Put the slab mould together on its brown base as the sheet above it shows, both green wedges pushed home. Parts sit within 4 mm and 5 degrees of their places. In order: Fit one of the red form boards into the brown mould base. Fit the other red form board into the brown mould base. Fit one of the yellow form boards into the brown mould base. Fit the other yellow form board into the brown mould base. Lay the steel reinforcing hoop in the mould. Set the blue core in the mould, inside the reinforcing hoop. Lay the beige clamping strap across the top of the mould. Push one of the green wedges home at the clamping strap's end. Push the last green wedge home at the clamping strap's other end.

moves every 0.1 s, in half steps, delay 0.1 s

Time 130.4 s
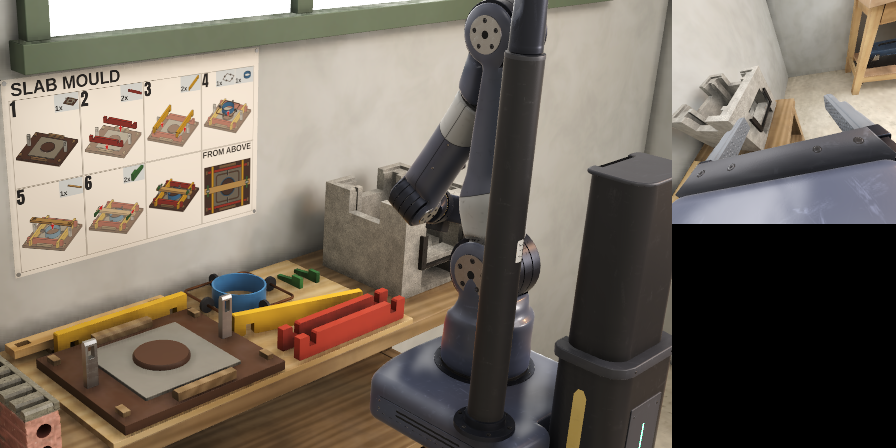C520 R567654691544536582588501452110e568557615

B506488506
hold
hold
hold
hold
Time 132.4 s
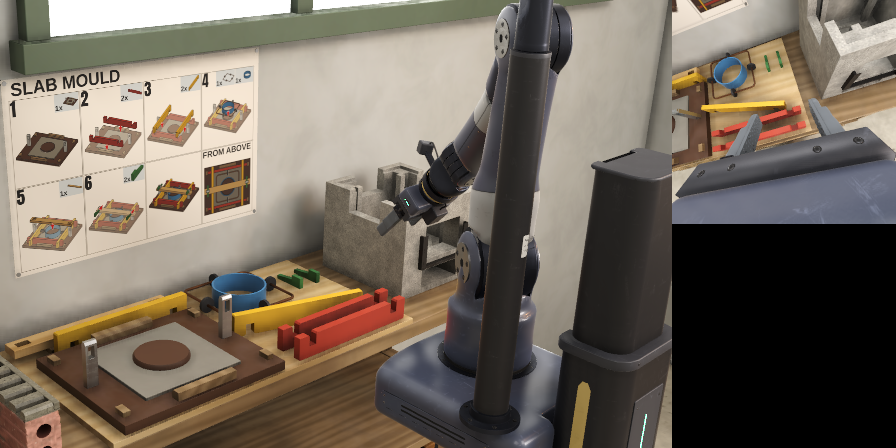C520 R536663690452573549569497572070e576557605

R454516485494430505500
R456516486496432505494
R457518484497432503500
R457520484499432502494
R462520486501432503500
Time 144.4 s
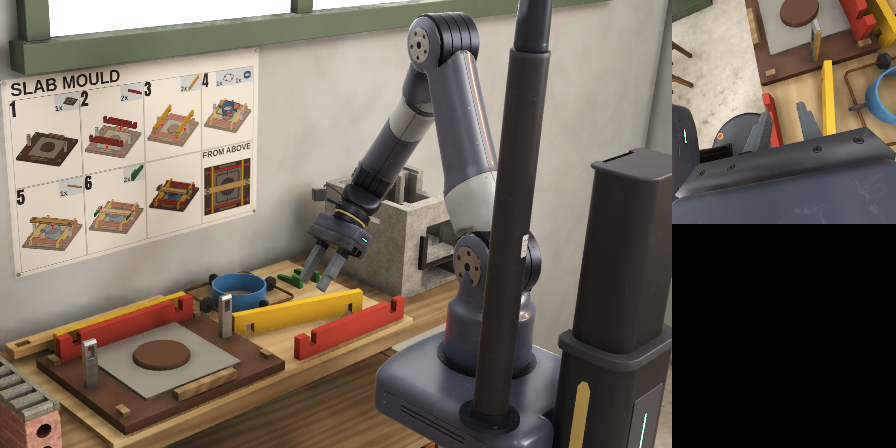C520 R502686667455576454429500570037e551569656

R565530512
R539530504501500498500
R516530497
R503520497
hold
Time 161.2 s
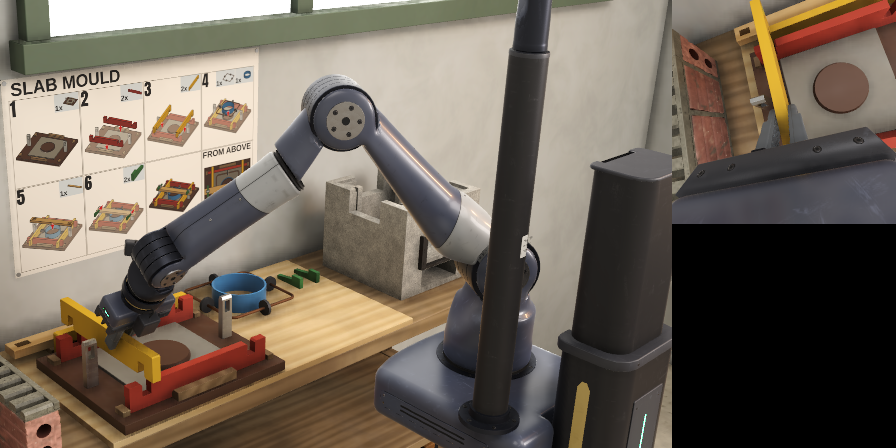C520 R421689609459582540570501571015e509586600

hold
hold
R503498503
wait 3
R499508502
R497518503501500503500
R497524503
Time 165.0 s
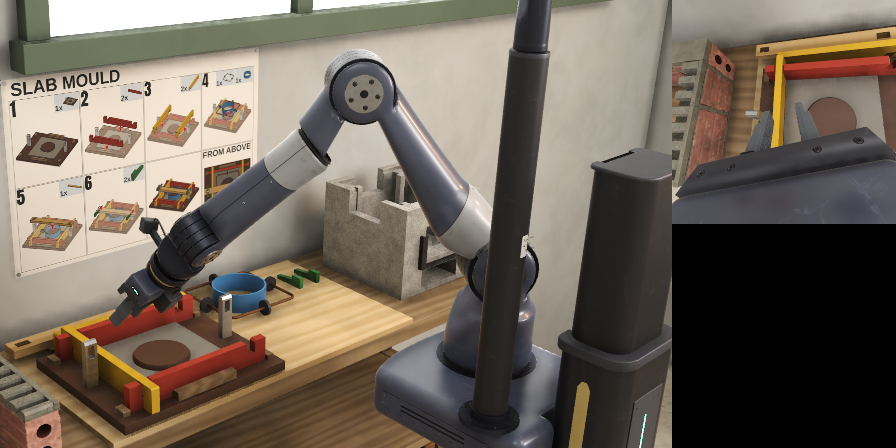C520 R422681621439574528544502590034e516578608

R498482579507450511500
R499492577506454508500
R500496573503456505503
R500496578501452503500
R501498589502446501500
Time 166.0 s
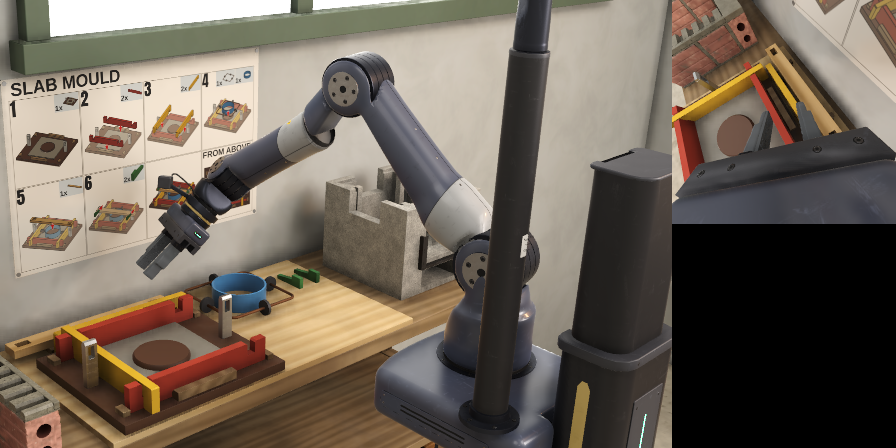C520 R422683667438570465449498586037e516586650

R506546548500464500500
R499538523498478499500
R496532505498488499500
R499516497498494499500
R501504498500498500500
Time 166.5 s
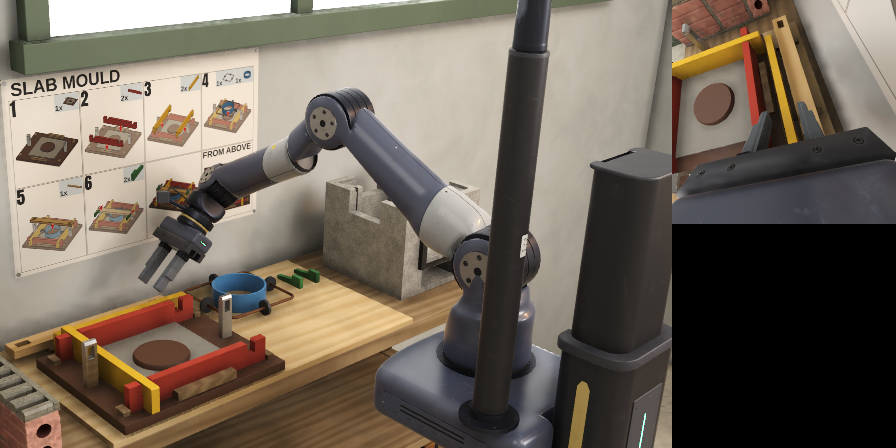C520 R422694675450570450429500570040e509605663

hold
hold
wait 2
R499514496
R495530490
R493536487
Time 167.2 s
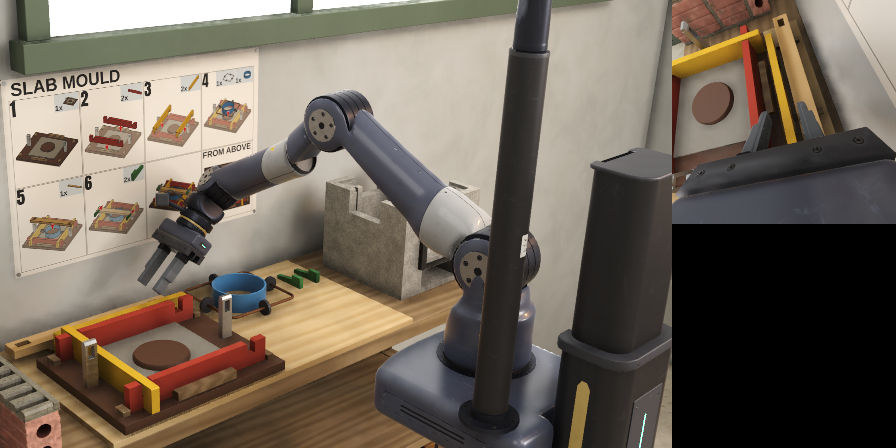C520 R422695675450570450429499570040e508606663

R494534487
R493530489
R492524491
R497512495
hold
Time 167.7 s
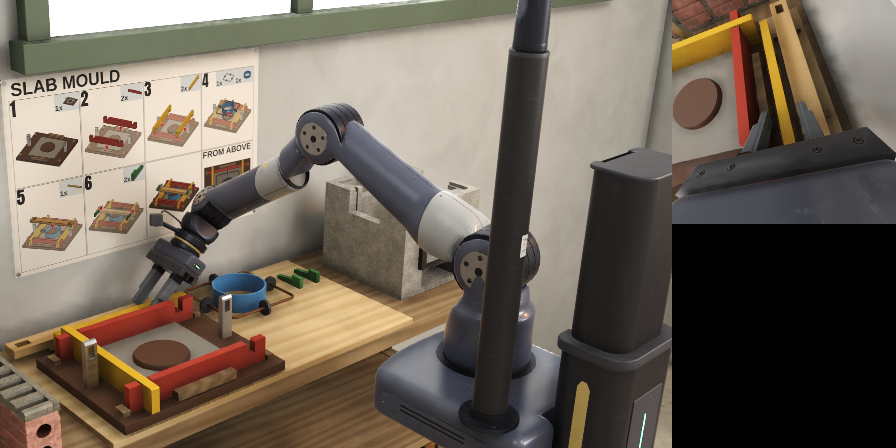C520 R419704672450570450429500570040e505612663

hold
R502498501500500500460
hold
hold
hold
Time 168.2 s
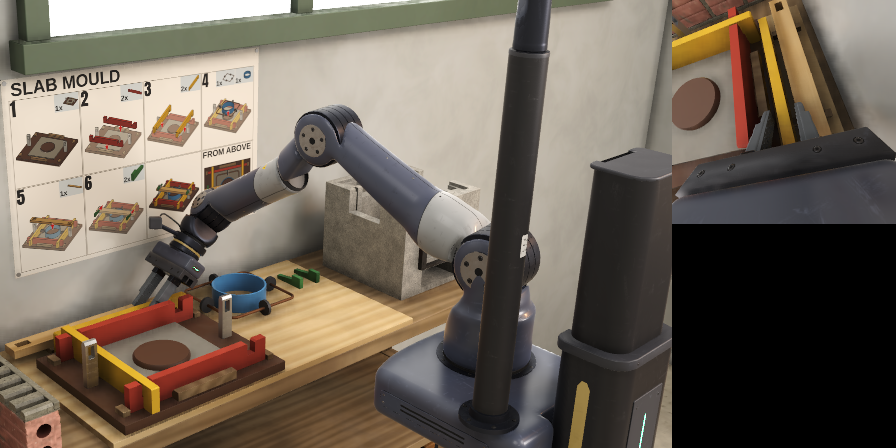C520 R419705672450570450429500570028e505612663

hold
hold
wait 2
R503474499
R504448499500504500500
R510426495500518500500
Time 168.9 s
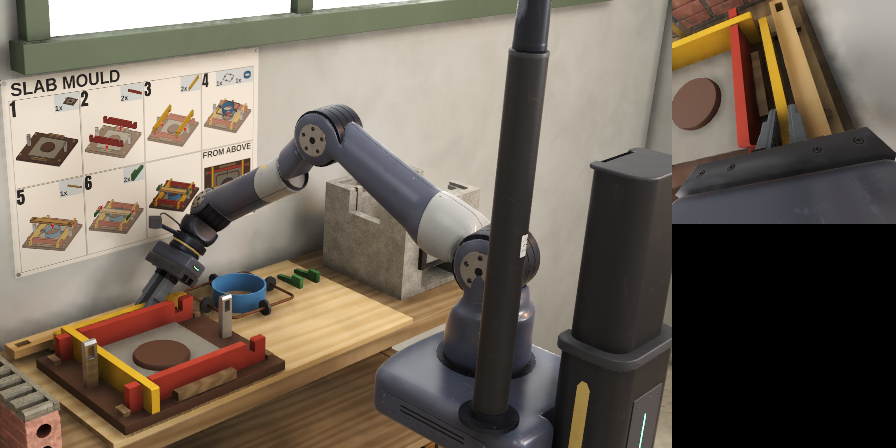C520 R419705672450570450429500570014e505611663

R518414489500532500500
R526418483500542500500
R532430479501550498500
R538444474499554496500
R545454472499554496500
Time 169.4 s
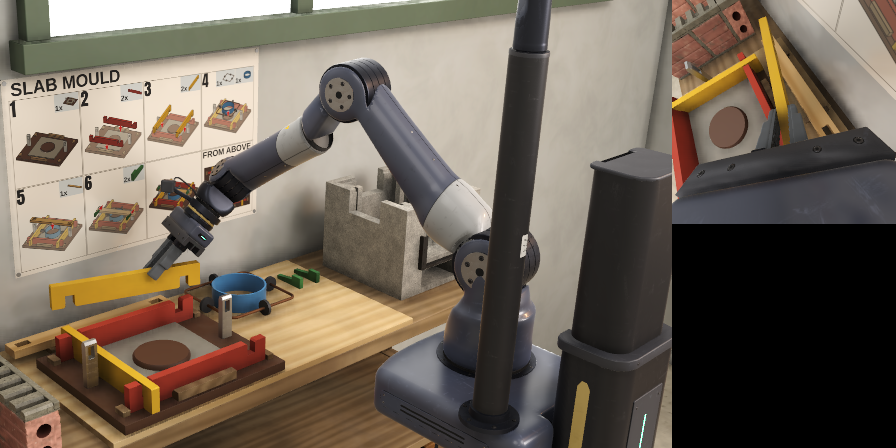C520 R424683668437571468455500589014e516587652

R550468468499552497500
R557480466499554497500
R560490462501554496500
R561496461501554498500
R563500459502554501500
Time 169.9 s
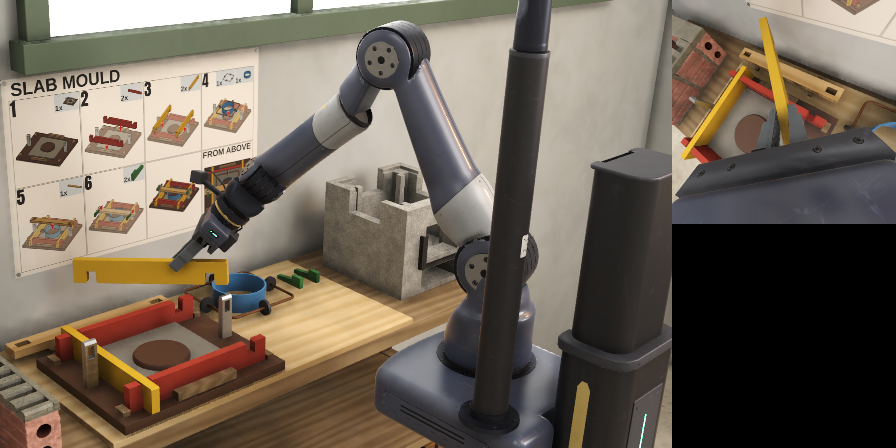C520 R438676660432573503505501600014e530570635

R567502460501552503500
R567510460501552504500
R565520462501552504500
R557528466501548504500
R546534473501540503500
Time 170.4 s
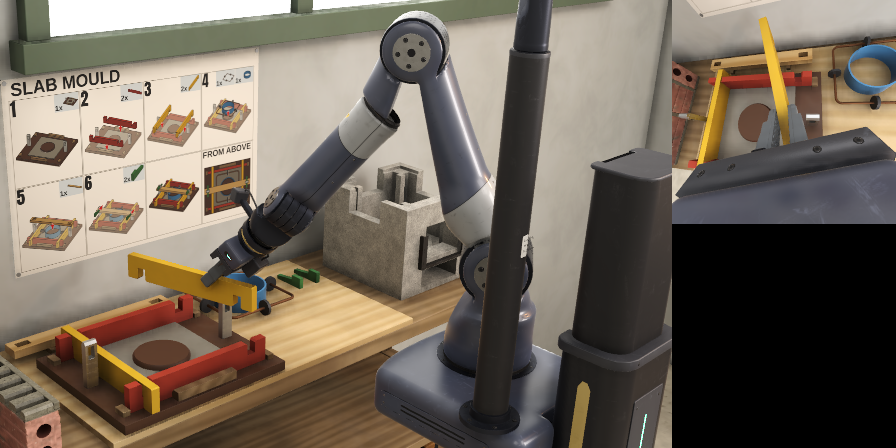C520 R455678648440572536553501585014e536565621

R530538484502526501500
R515534492503514499500
R505520497
hold
hold
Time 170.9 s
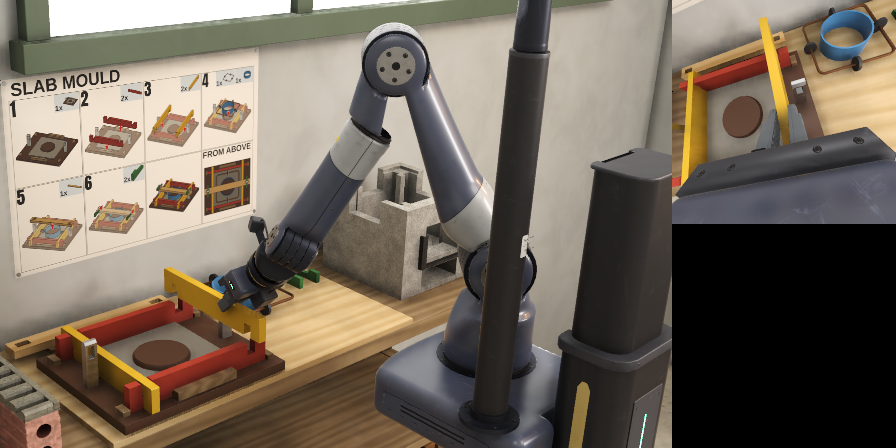C520 R462687644450571550571500571014e528569615

hold
hold
R497508503
R495518503
R497524503
R499524502
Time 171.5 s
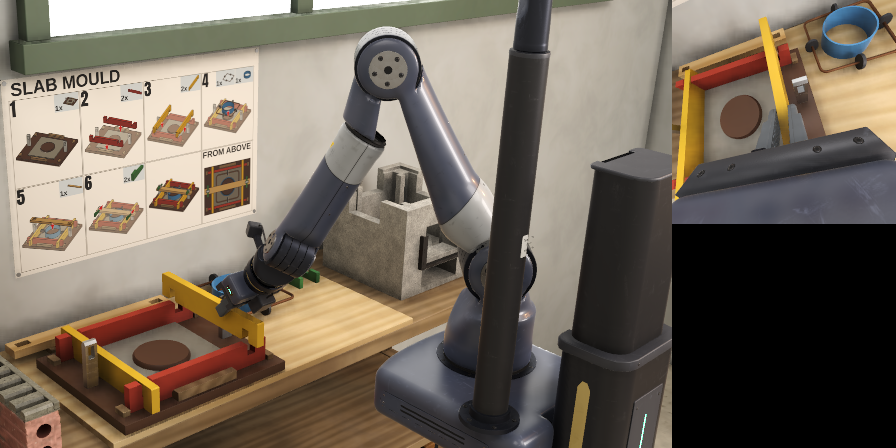C520 R461690644450571549570500571014e526570615

R502526501
R503526499
R502526501
R502526501
R500524500
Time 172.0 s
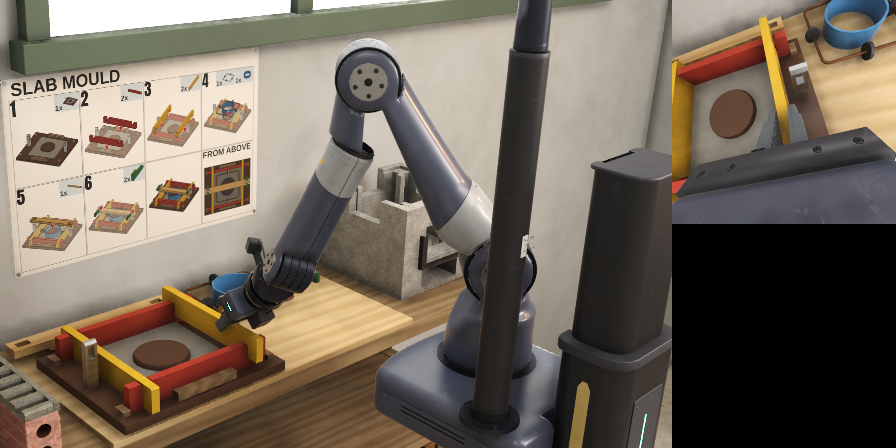C520 R461698644450571550571500571014e519575615

R500518500
R502508501
hold
hold
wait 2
R502500501500500500517
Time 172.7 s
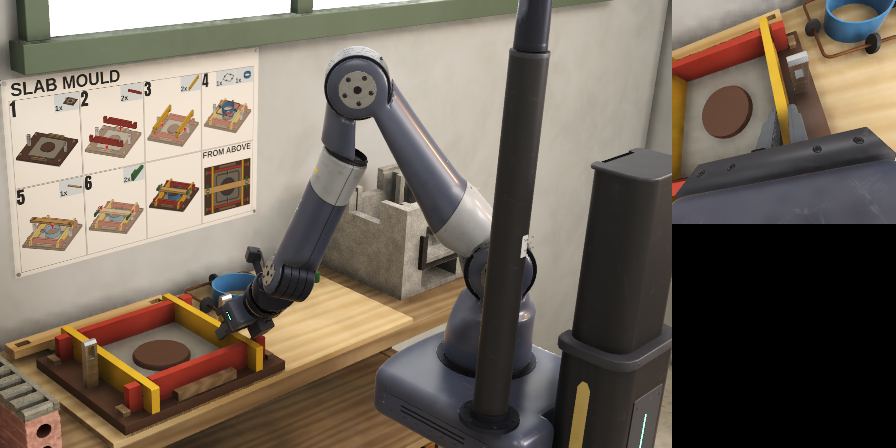C520 R461701644450571550571500571014e515578615

hold
hold
hold
hold
hold
R508476494
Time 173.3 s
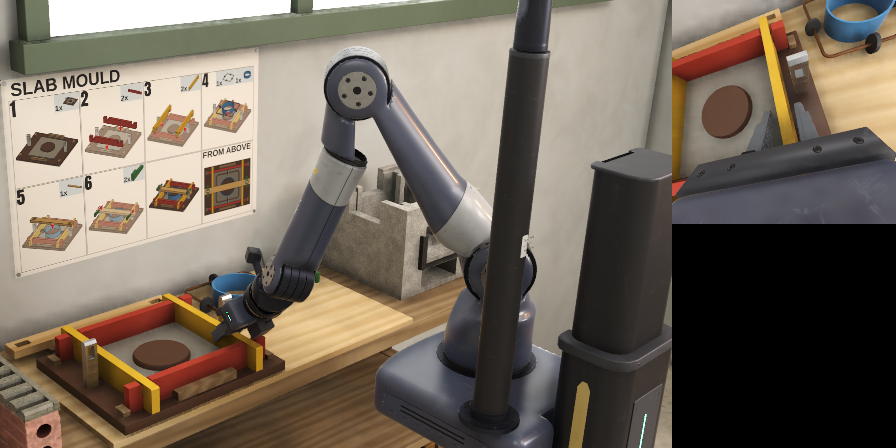C520 R461701644450571550571500571031e515578615

R514452488
R519440492499498502500
R520440502497498503500
R520448529
R517458558497498501500
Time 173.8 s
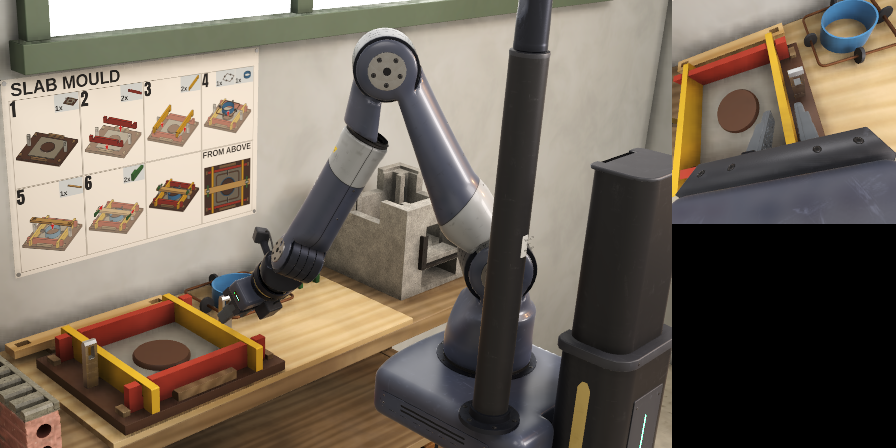C520 R464689643448571549570502572031e527569615

R520472584496500499500
R523482600495502496500
R523492606495502494500
R523502606495500494500
R522516602496500492500
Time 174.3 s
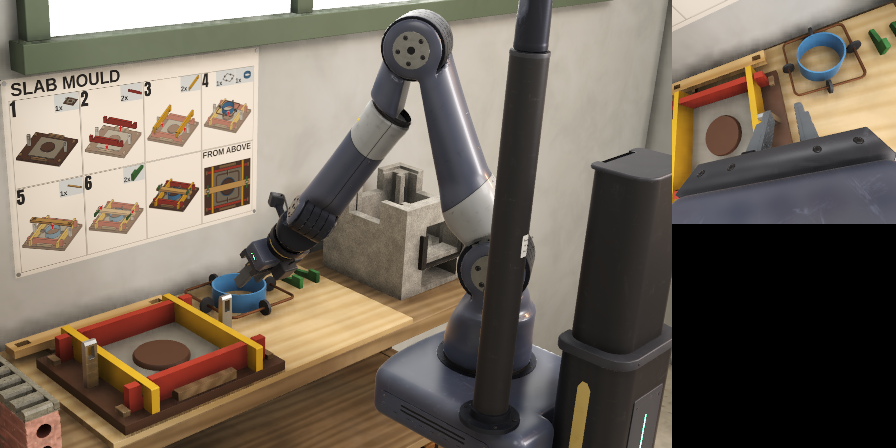C520 R470683665450573546570503571031e538565627

R523532593494502492500
R518550581493502489500
R516562568493502489500
R508556542494502492500
R502542521495500494500
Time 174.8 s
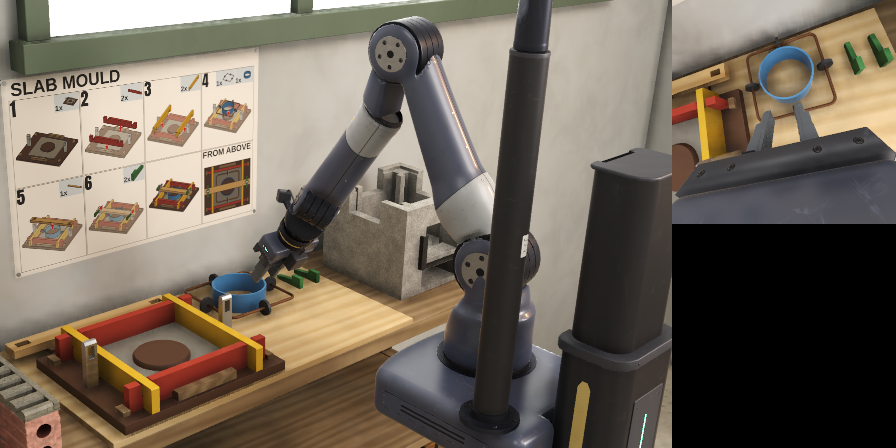C520 R475693689457580541571501571031e533571643

R499520508
hold
R501498498
hold
hold
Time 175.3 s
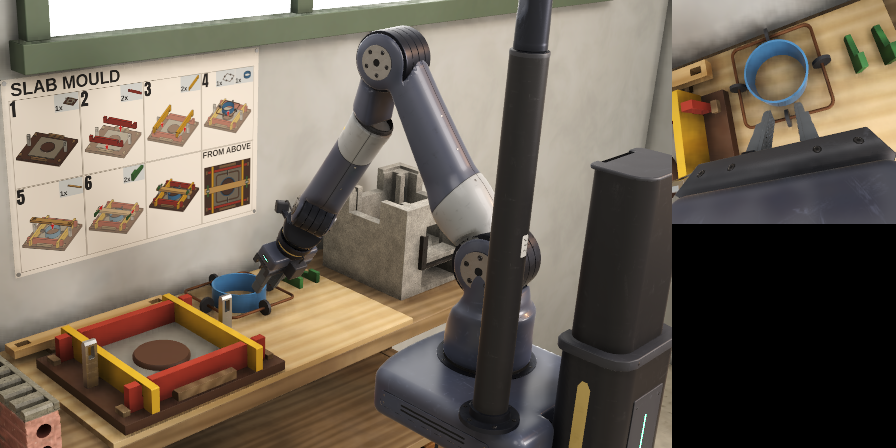C520 R475699692459582540571501571031e529575647

hold
hold
R499508502
R497518503502500501500
R494526506
R494528506
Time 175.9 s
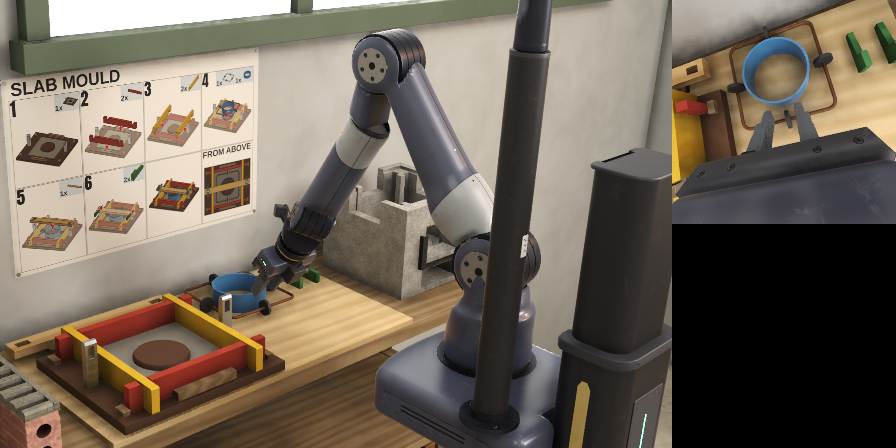C520 R474701693459582540571501571031e528576648

R494528506
R494524505
R496520505
R499518504
R499510502
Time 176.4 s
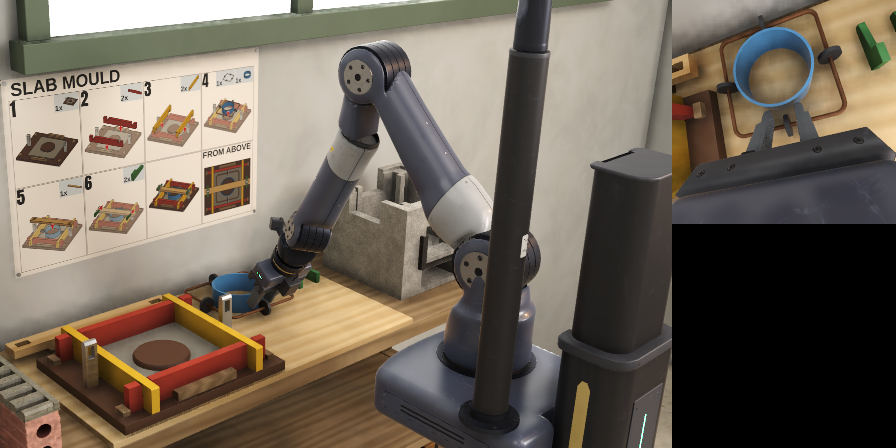C520 R472709694459582541571500571031e523582652

hold
hold
R502498501500500500469
hold
hold
hold
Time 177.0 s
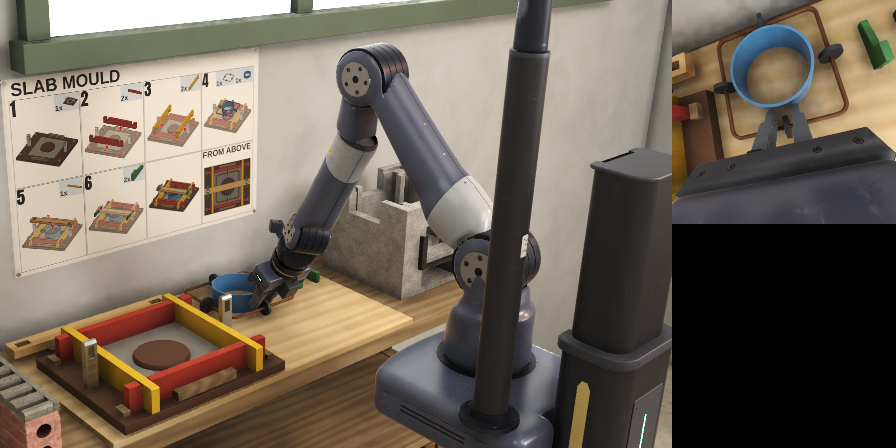C520 R472710695459582541571500571017e522583653

hold
hold
hold
hold
R503482499
R501462498502498501500
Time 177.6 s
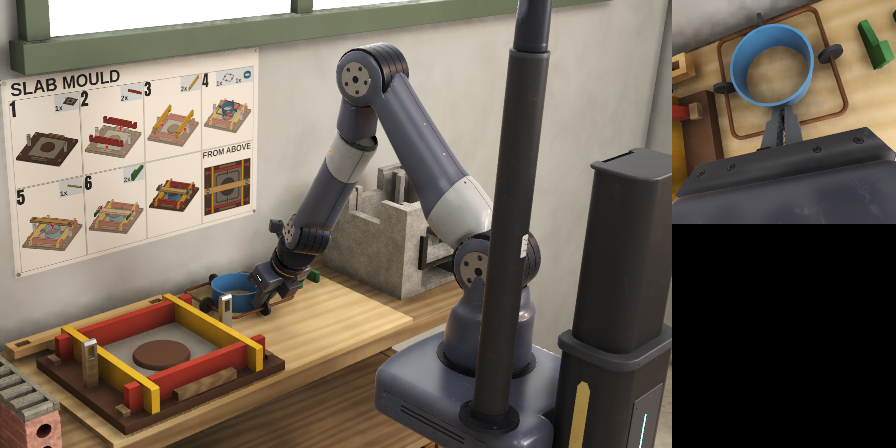C520 R472710695459582540571500571006e522583653

R498440493503498503500
R496426486502500507500
R491420474503500509500
R485420462505498510500
R482424452508498509500
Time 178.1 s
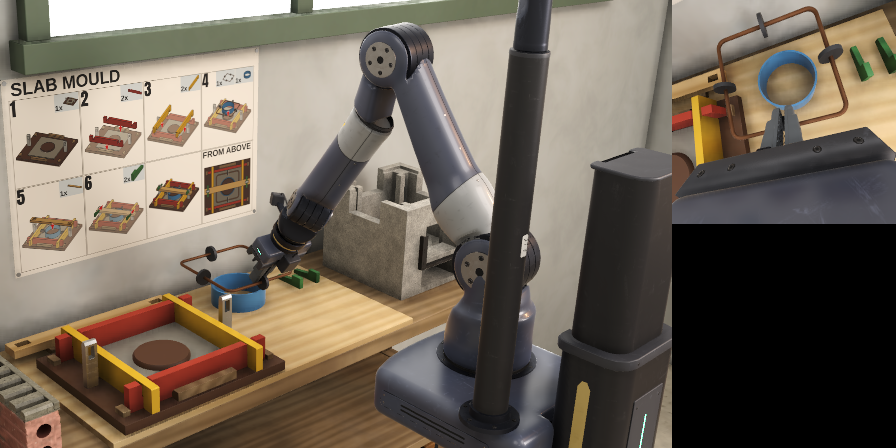C520 R470692690455579542570502571006e531573645

R479426447508500509500
R475432433506502508500
R471444419505502506500
R466464407501500503500
R464482401498500499500
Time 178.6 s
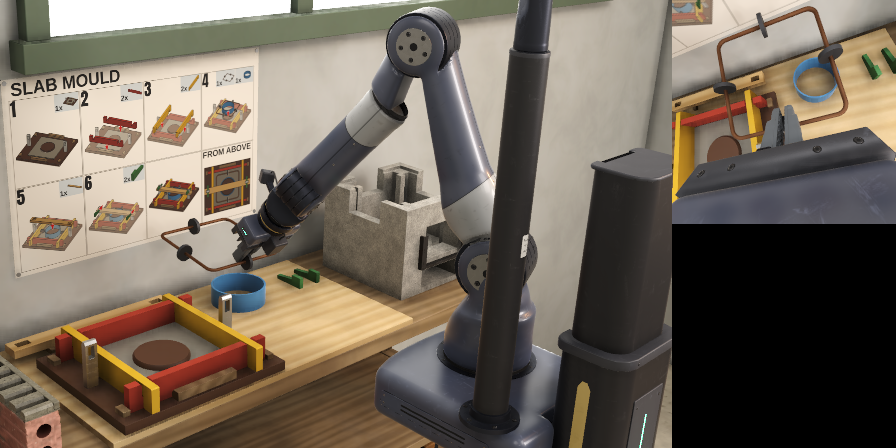C520 R463675672450573546570503571006e540564629

R464494401497500497500
R465498399495500496500
R465504399495500496500
R466514401495500494500
R467528406496500492500
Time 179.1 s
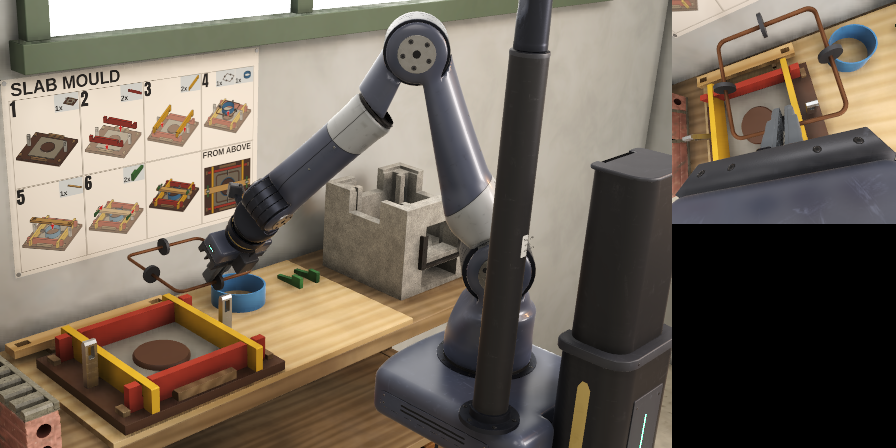C520 R453675644454577544571502571006e536565618

R471542413496500492500
R476552423495498494500
R481554440495498496500
R488548465497500497500
R494538486
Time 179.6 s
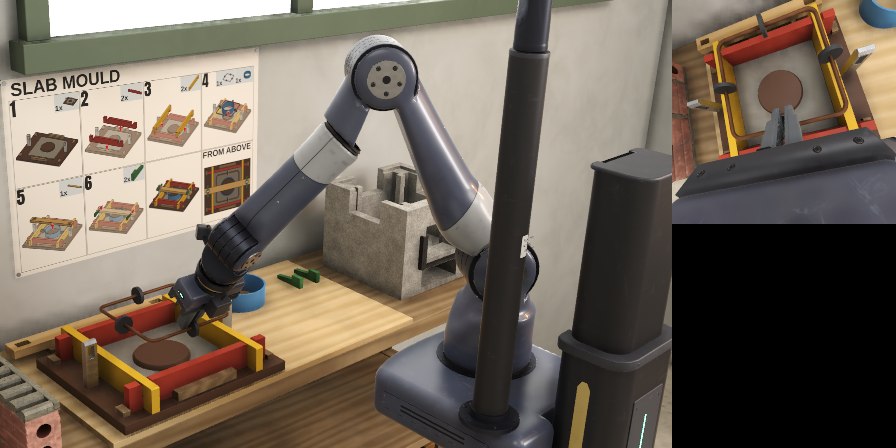C520 R446688623459582541570500571006e523572608

R501522496
hold
hold
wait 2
R500508500
R500520500499500502500
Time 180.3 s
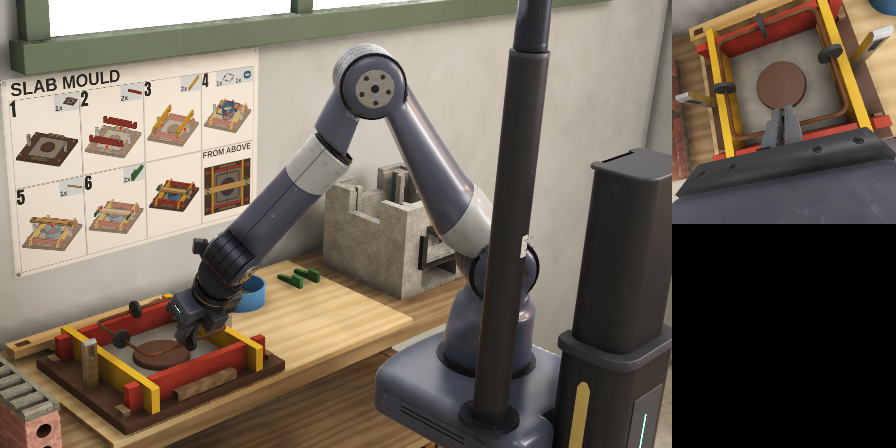C520 R446692622459582540571500571006e519575606

R500526500
R501526503501500503500
R501528503
R500526500
R500524500
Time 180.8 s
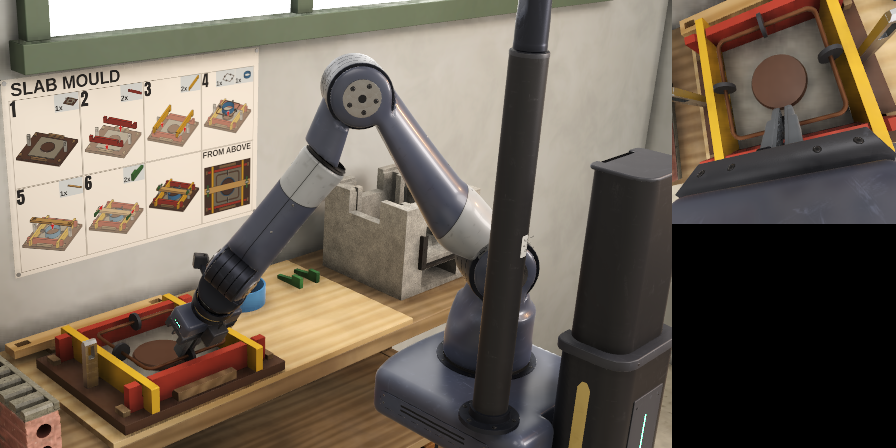C520 R446699622458581541571501571006e514579606

R502518501
R502510501
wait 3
R502500501
hold
hold
R502500501500500500516
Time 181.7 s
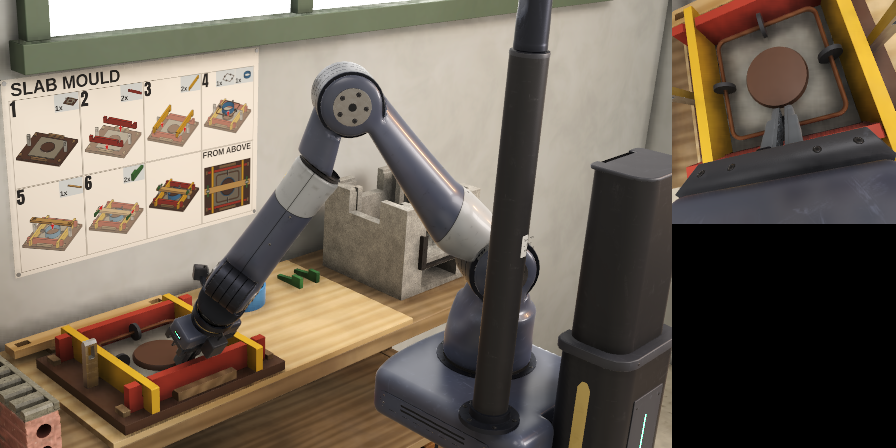C520 R446704622458581541571501571006e511582605

hold
hold
hold
hold
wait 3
R508478496
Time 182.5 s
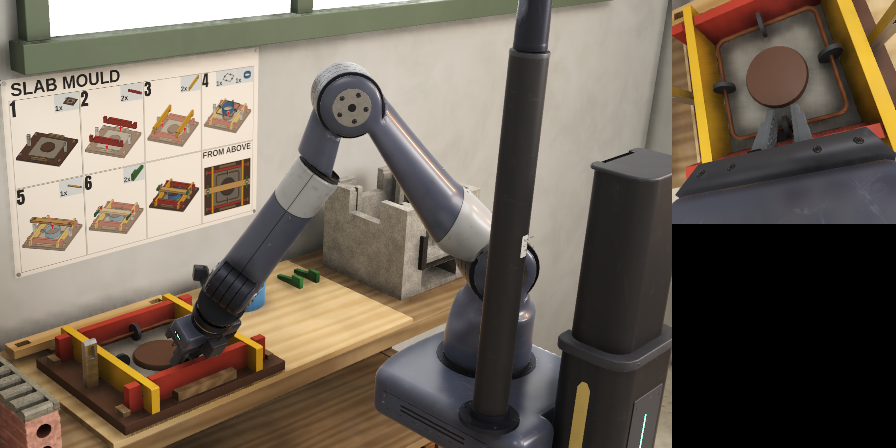C520 R446704622458581541571501571022e511582605

R513454492
R516442495499502502500
R517442505501506503500
R518448529503514503500
R521454553503522503503
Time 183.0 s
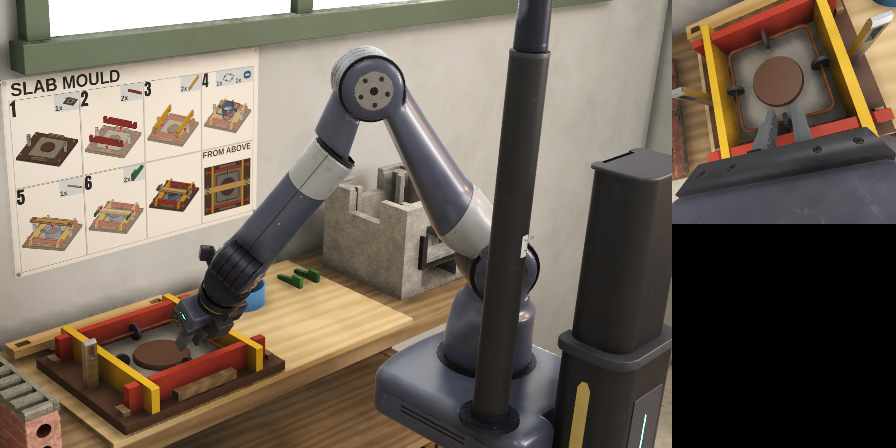C520 R448693621458581542572501569022e520575606

R525460579503530503500
R529464593505534504500
R531476600506536502500
R532486603506536502500
R532494605506536502500
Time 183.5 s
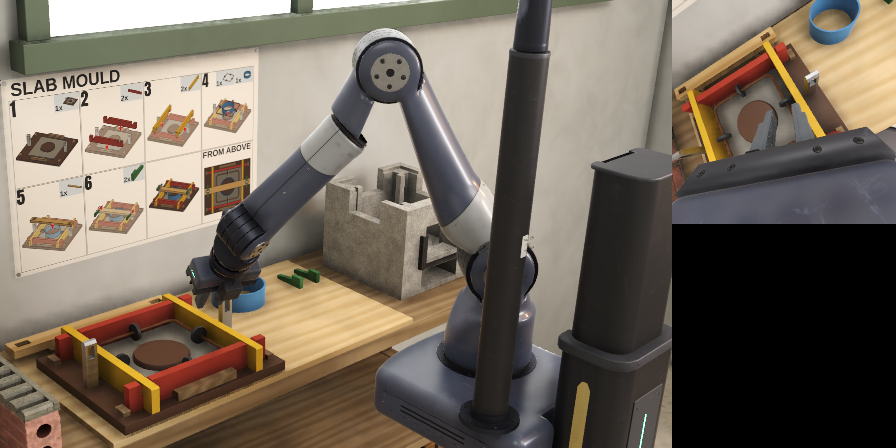C520 R455683642469578555588501548025e525570613

R531498602506534500503
R532498603506536500500
R533498601506536502500
R533502601506536502500
R533508601508534501500
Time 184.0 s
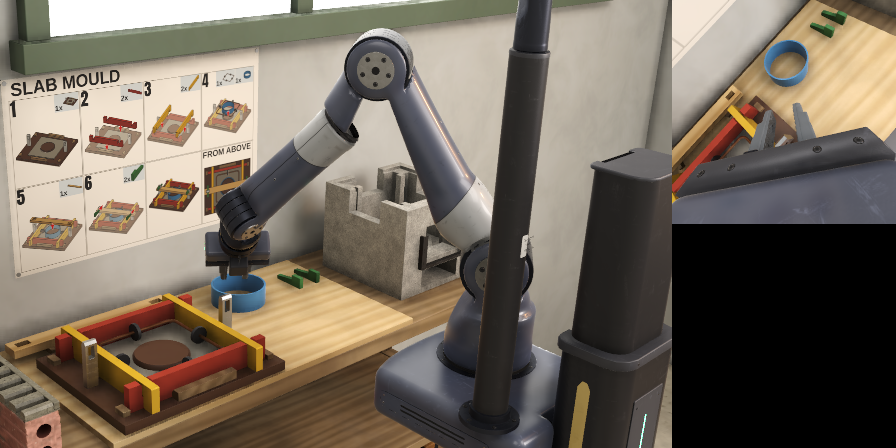C520 R463682670489575565599501516028e523573624

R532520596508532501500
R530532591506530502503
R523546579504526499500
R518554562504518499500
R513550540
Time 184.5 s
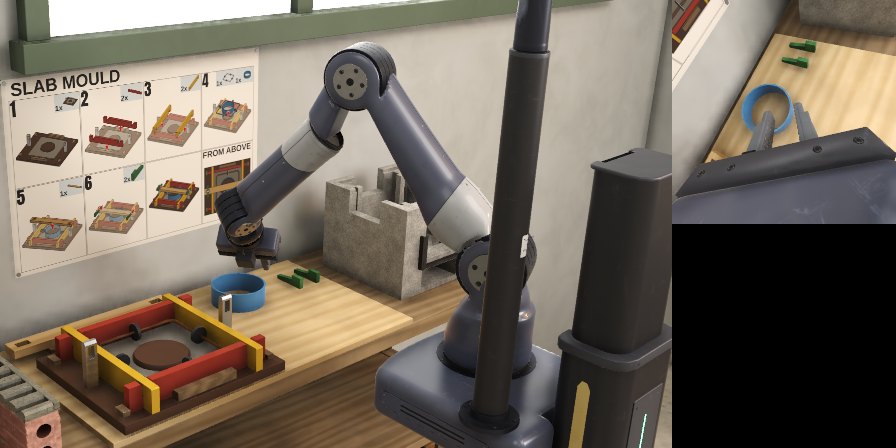C520 R471690696509572569599501486031e515581637

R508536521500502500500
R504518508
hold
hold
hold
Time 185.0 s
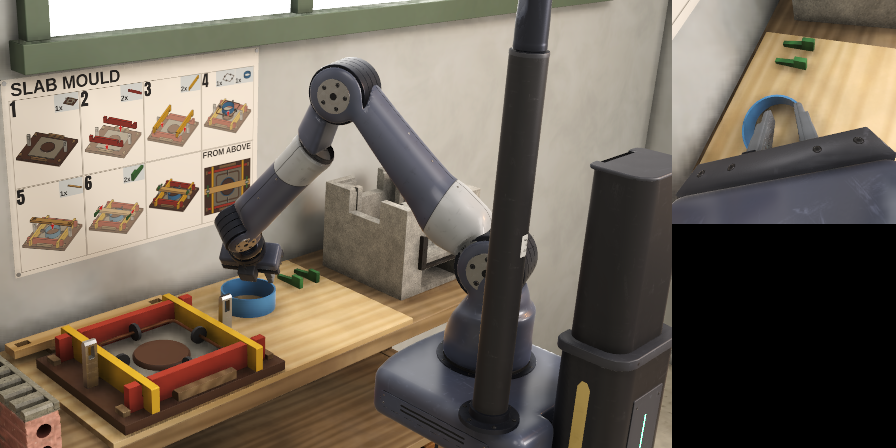C520 R472698702512571569598501482031e511588642

hold
R507516504504498501500
R512532510505496504500
R512538514503496503500
R508536515
